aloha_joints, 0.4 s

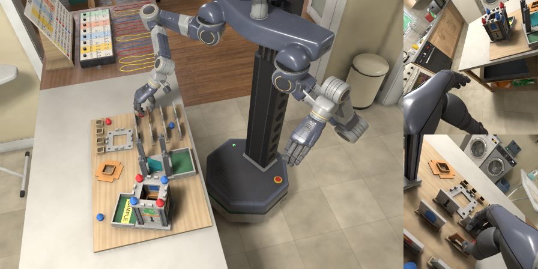R joints 64 88 -103 121 43 -75 87, 448 -249 100, 0 0 -100, 94 -34 0, 20, tips 15 29 124, 21 65 125, 4 64 125, -13 65 122, -27 67 110. L joints -77 -67 147 121 90 -113 5, 275 411 279, 0 0 -100, -100 0 0, 96, tips 15 12 123, 21 -106 124, 4 -106 125, -13 -107 122, -28 -104 102. Torso joints 544. Base. Camera 970 745 1219, -41 -49 -77, -74 67 -3
[-1.352, -1.163, 2.559, 2.112, 1.574, -1.968, 0.090, 1.00, 0.015, 0.012, 0.123, 0.021, -0.106, 0.124, 0.004, -0.106, 0.125, -0.013, -0.107, 0.122, -0.028, -0.104, 0.102, 1.112, 1.533, -1.804, 2.110, 0.755, -1.300, 1.516, 0.21, 0.015, 0.029, 0.124, 0.021, 0.065, 0.125, 0.004, 0.064, 0.125, -0.013, 0.065, 0.122, -0.027, 0.067, 0.110, 0.544, 0.000, 0.000, 0.000]

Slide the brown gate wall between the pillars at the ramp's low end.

[-1.352, -1.162, 2.559, 2.112, 1.574, -1.968, 0.090, 1.00, 0.015, 0.012, 0.123, 0.021, -0.106, 0.124, 0.004, -0.106, 0.125, -0.013, -0.107, 0.122, -0.028, -0.104, 0.102, 1.121, 1.483, -1.868, 2.090, 0.678, -1.255, 1.506, 0.21, 0.015, 0.030, 0.124, 0.021, 0.064, 0.125, 0.004, 0.064, 0.125, -0.013, 0.065, 0.122, -0.027, 0.067, 0.110, 0.544, 0.000, 0.000, 0.000]
